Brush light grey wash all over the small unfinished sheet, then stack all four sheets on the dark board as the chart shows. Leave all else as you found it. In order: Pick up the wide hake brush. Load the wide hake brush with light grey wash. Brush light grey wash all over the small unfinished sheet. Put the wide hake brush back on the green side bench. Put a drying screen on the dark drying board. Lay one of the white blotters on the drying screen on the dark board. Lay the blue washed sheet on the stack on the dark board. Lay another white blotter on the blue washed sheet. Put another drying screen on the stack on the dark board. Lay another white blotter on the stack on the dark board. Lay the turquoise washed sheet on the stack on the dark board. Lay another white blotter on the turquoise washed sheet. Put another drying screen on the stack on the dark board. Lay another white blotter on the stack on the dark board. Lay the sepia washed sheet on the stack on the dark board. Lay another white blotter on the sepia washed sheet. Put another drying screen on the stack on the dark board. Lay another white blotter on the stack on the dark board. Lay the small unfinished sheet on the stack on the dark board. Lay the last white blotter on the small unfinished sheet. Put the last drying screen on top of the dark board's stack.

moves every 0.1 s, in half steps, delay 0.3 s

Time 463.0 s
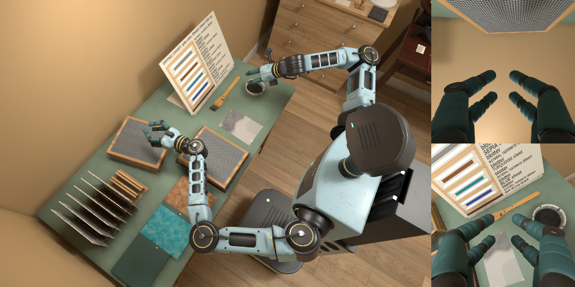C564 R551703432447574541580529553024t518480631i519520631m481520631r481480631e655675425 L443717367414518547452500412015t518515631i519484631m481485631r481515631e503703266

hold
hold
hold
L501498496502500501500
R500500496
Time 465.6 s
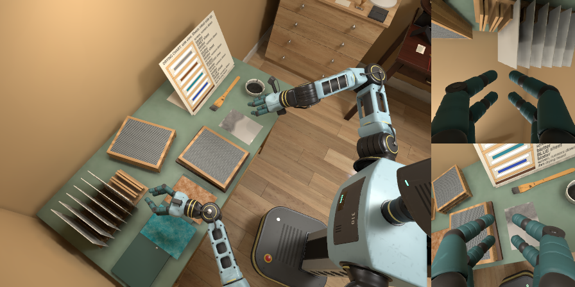C564 R548702390440574529568528568024t518480631i519520631m481520631r481480631e651675404 L453719303406517529471500404015t518516631i519484631m481484631r481516631e535704216

hold
hold
hold
hold
hold
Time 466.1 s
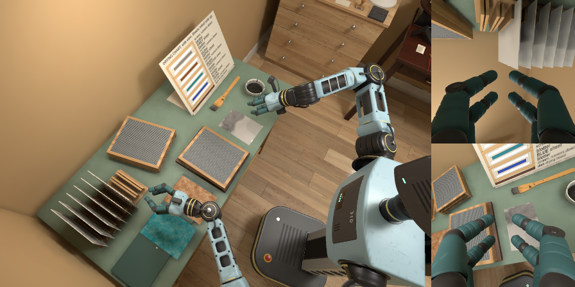C564 R549702390440574529568528568024t518480631i519520631m481520631r481480631e651675404 L454719303406517529471500404015t518516631i519484631m481484631r481516631e535704216

hold
hold
L484520485
L470540473
L459558458500498500500
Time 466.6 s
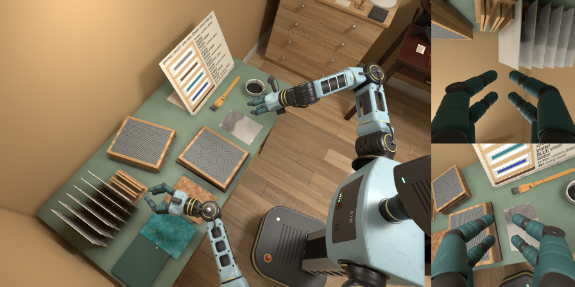C564 R549702390440574529568528568024t518480631i519520631m481520631r481480631e651675404 L454719303406517529471500404015t518516631i519484631m481484631r481516631e535704216

L457564450
L469548459
hold
hold
hold
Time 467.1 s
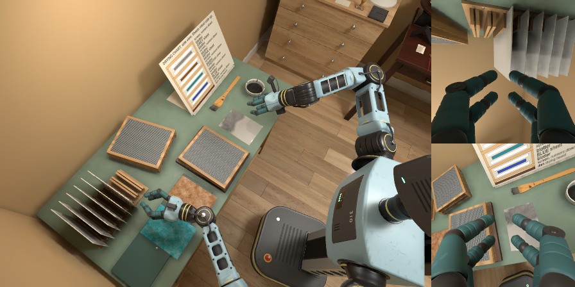C564 R548702390440574529568528568024t518480631i519520631m481520631r481480631e651675404 L447727297406517528471500404015t518516631i519484631m481484631r481516631e536707215

hold
L474506507501500507500
L449512514503500514500
L433516522504500517500
L435516528504500512500
